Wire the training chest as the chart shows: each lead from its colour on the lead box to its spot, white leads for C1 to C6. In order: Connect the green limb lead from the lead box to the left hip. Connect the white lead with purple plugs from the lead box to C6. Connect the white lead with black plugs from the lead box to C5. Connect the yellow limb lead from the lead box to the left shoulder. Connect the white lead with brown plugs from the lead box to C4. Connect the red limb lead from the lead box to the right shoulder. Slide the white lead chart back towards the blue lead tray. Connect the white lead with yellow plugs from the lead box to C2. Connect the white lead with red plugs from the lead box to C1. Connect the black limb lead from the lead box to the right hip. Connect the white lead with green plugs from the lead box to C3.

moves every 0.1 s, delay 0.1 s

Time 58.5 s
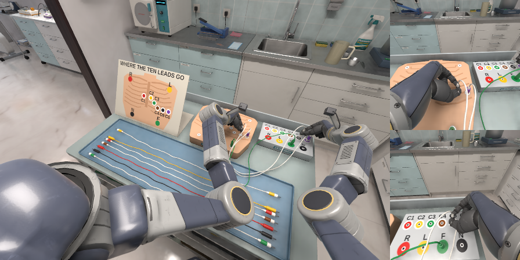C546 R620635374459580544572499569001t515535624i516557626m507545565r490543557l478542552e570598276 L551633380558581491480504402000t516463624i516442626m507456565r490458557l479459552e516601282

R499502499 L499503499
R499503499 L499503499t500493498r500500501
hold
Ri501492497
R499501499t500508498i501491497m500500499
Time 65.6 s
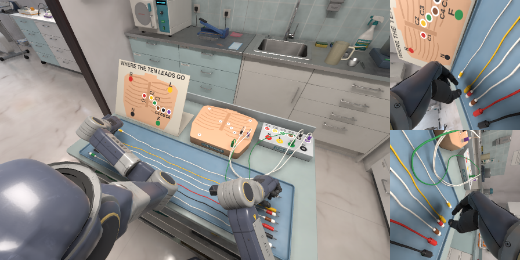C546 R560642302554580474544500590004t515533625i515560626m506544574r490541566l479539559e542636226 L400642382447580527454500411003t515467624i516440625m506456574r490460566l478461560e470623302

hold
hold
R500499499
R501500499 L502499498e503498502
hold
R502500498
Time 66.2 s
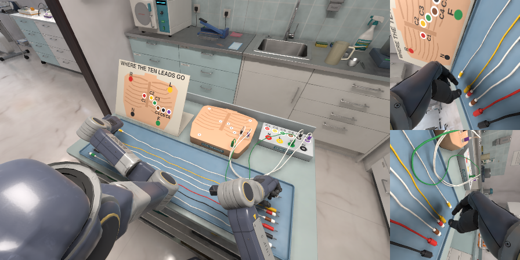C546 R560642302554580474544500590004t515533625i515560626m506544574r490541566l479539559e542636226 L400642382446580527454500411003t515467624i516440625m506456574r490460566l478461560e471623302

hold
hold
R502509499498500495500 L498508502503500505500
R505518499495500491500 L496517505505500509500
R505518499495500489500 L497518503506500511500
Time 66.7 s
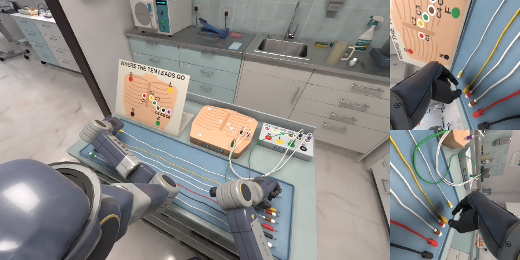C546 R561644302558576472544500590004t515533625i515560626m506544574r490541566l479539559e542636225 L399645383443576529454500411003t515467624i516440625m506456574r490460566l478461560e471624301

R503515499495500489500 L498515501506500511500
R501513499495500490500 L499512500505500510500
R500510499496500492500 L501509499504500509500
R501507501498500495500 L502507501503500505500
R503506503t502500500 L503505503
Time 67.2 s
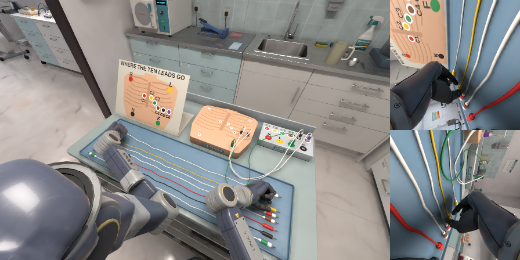C546 R562651302571562466544500590004t513533625i515560626m506544574r490541566l479539559e542636225 L398651384430562535455500411003t514467624i516440625m506456574r490460566l478461560e471630289

R504505505 L503502504
R504502505 L504502504
R502502502i500502501 Li500498501
Rt501501499
Ri499503501
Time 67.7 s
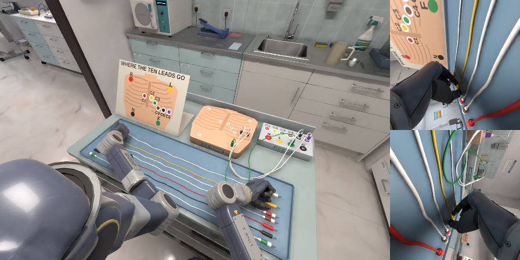C546 R563652304571561465544500590003t514533625i516558625m506544574r490541566l479539559e542636227 L399652386429561536455501411003t514467625i516442625m506456574r490460566l478461560e471630289

Rt501503499i500501500 Li500502501
Rt501507499i501497499m500500499r500500499l500500499
R500499499m500500497r500500497l500500498 L501499499t501497499i500499500
R499493500499500500500l501500497 L502493498500500501500t501493498i500502498m500500498r500500498l501500498
R496488496499500499500t500504499m500500497r500500497 L501488494501500502500m500500497r500500497
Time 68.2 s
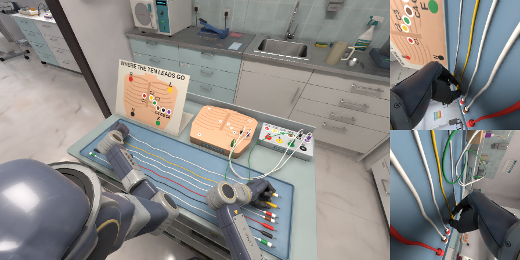C546 R563652304571561465544500590001t515535624i516558625m506544572r490541564l479539558e542636227 L399652386430561536455500411002t515467624i516443625m506456574r490460566l478461559e471630289

R493488488499500498500t500503499m500500497r500500497l500501498 L497488487501500502500t500495499m500500497l501500497e502502493
R491493482 L493491481i501504499m500500497r500500497
R491497479500501499500l500501499 L491495478500500501500m500500497l500499498
R490499478r499501500 L490499477m500500497r500499498
R489500478 L490500478
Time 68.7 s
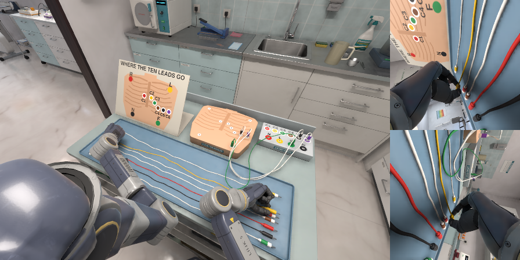C546 R559648297573559464544500590001t515535624i516558625m506544569r490541561l479540555e542636225 L396647378428559537455500411001t515465624i516442625m506456570r490460562l479460556e471632284

R490501478 L489500478501499500500
R492503477499500499500 L488502478501499501500
R494503482 L491502483
R498501491 L496501491500500501500
R500500498500501500500
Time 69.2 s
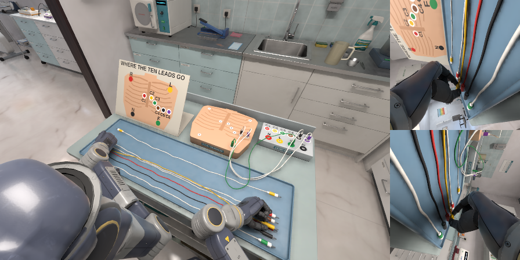C546 R554649286573558464544500590001t515535624i516558625m506544569r490541561l479540555e546637219 L391649368427558537455500411001t515465624i516442625m506456568r490459561l479460555e467635274

hold
hold
hold
R500501498 L500500499
R500503498 L500502499
R500503499t501502499i500498499 L500503499t501497500i500503500
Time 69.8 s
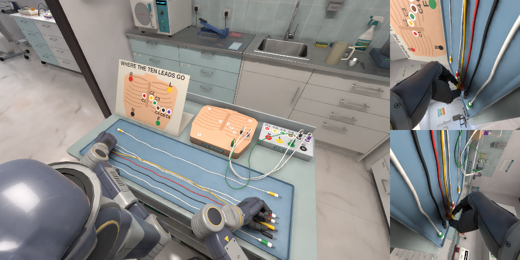C546 R554649286573558463545500589001t515535624i516558625m506544569r490541561l479540555e546637219 L391649368427557536455500411001t515465624i516442625m506456568r490459561l479460555e466636274

R501503499 L501503499t501498500m500500501
Rt501502500i500499500m500500501r500500501l500500501
Rt501502500 Li500502499r500500501l500500501
Lm500500501
Rm500500501
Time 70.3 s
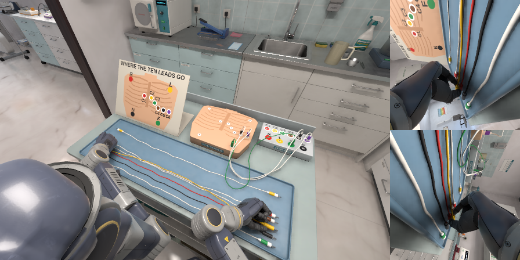C546 R554650286573558464545500590002t515534624i516558625m506544569r490541562l478540556e546637218 L391650368426557537455500410001t514466625i516443626m507456569r490459561l479460556e466636273

R500499499t501503499i500496499 L501499499t502496499i501504499m500500501
R498492501t501505498i500494498m500500499r500500499l501500499 L505490498500500499500t502491497i501508497
R497484503501501500500m500500498r500500498l501500498 L512479498500499497500t502488496i502512496m500500497r499499498l500500498e506498505
R498477507505503503500t501506499i501494498m500500497 L522471500499498493500t501493498i501507498r500500497e512495513
R500473510509506505500m500500497r500501498l500501498 L531468501498497489500t501495499i501506498m500500497r500500497l501499498e515493520
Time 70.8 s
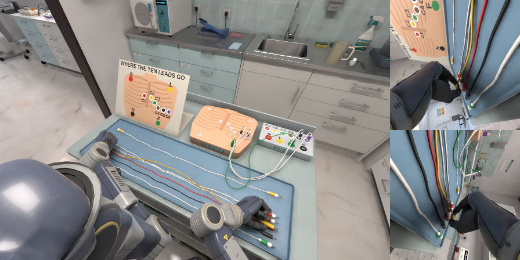C546 R553647287573558463545500589001t515535624i516557625m506544569r490541561l479540555e545637220 L393646368428559536456501410000t515465624i516443625m507456570r490459562l478460556e467635274

R503472513511507506500r500501498 L538469503497496487500t501494499m500500497r500499497l501499498
R505473517512507506500 L542472505497496487500t501492498i501508497l500499498
R508475520511507506500 L545475507498497488500t501490497i501509497m500500497r500499498
R510476521511508506500e486492521 L547478508498497489500t501491497i501507497m500499498r500499498l500499498
R512478523512508506500e486491522 L548481508498497489500t501494498i501505498l500500499e526485514
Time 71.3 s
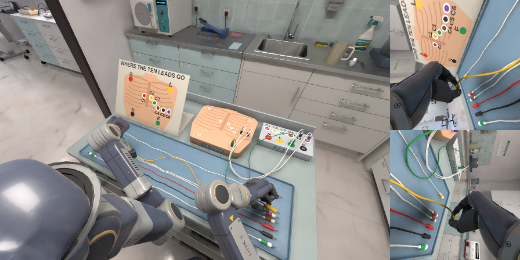C546 R554633296561572468557488582001t515535625i516557625m506544566r490542559l478541553e539635230 L415631370441575529462506408000t515465625i516444625m507456565r490458558l478459552e477631283

R513479525512507506500 L548482508498497490500r499500500
R515481526511507506500 L548483509498497491500m500501501l500501501
R516482528511507506500 L549484510498498491500r500500501
R517483529512507506500 L549486510498498490500
R518484529512507505500 L549487510498498491500e525482505
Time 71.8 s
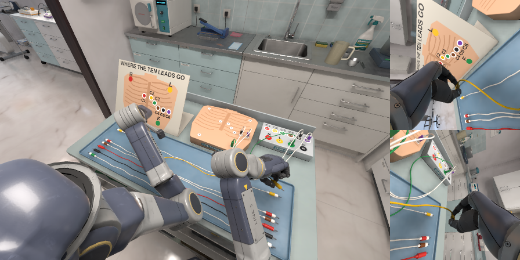C546 R561622311548585476570480569001t515535625i516557625m506544566r490542558l478541553e533629244 L442622375455586523468509406001t515465624i516443625m507456564r490458557l478459552e490623289

R519485529512507505500t501508498i501493498m500500499r500500499l500500499 L549488509498498491500
R519487529512507506500t501509497i501492497m500501498r500501498 L549488509498498491500
R519488529512507506500t501510497i502490497m500501497l500501498 L549488510499498491500
R519489529512507506500t501511496i502489496 L549489511499498491500
R519491528512507506500t501513496i502488496 L549490511498498491500e519481500
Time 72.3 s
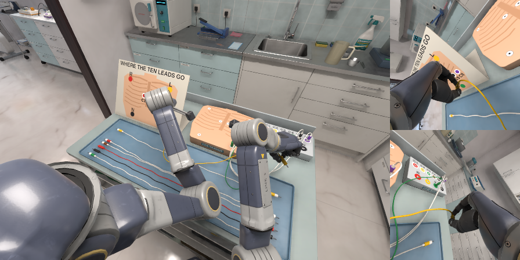C546 R571615329535593490581475553001t515535624i516557625m506545564r490543557l478541552e532620257 L470616381470594518474510404001t515465624i516443625m507456565r490457558l478459552e502614290

R519492527512507506500i502487495r500500499 L549491510498498491500e518480500
R518493526512507506500 L549492510499497491500e515482500
R517495525512507506500 L549493511499497491500
R516496524512507506500t502511497i502490496 L550493511499498491500
R516498522512507506500t502513496i502488495 L549494511498498490500i501506498l501500500
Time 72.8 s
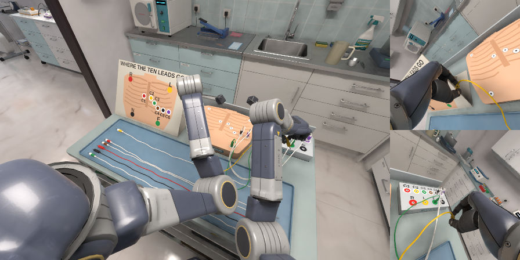C546 R581611345524597507590475535000t514535624i517556625m507545563r490543556l478542551e535612267 L498612387486598514481511402001t515465624i516443625m507456565r490457558l478459552e511604290

R515499521512507506500t502511496i501490496m500500499 L548495511498497489500t500494498
R514501519512507506500t502510497i500491497 L548495511499497489500
R512503517512507506500t502508497i501493497 L549496511499497489500t501492498i501508498
R511504516512507506500t502506499i501495499m500500501 L549498511498497488500t501490497i501509497m500499499r500500499l500499499e507480508
R510505514511507506500r500500501l501499501 L548500512498497487500t502489497i502511496
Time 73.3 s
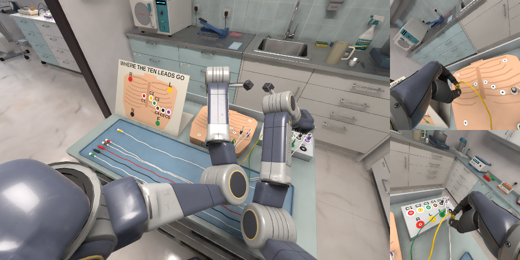C546 R589612358514596526597481517001t514535624i516556625m507545562r490543556l478542551e538606273 L526610394505599509488510401000t514465624i516443625m507456565r490457558l479459552e515594293

R510507512511508506500m500499502 L547502512498497486500t502488496i502512495m500499499
R508509510512508506500t501506498 L546505512498496485500t502486496i502513495m500500499r499499499
R506511508512507506500 L544508511497496483500
R506513506511507506500 L538511510497496482500
R505514505511507506500 L531515508497495482500
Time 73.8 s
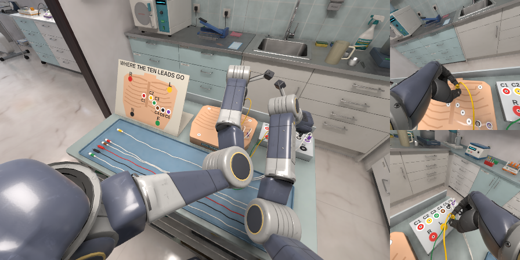C546 R593616366508589545600491499001t515535624i516557625m507544564r490543557l479541552e540605274 L554612400531595505497506400000t515465624i516444625m507455563r490457556l478458551e516585298

R503518504510506505500 L523519507497495482500
R503521503507505503500 L516523505498495483500
R502522502504503502500 L510527503499497489500
R500521500 L505529502
R500517499 L501525501500499499500t501491497i501508497l500500499
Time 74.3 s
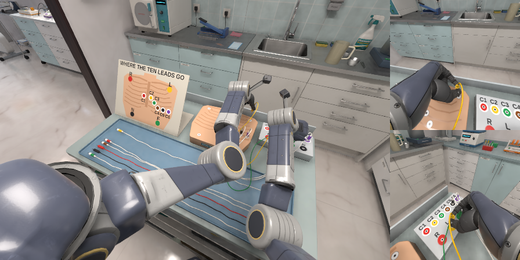C546 R596627369507582557599500488001t515535624i516557625m507544564r490543557l479541552e541609271 L568623404556582503506500400000t515465624i516444625m507455563r489457556l478458551e513587302

R500513499t501508498m500500501r500500501l500500501 L500519499t501494498i501505498
L499509498m500500501r500501501l501500501
R499501498 Ll501501501
Lm500500502
hold
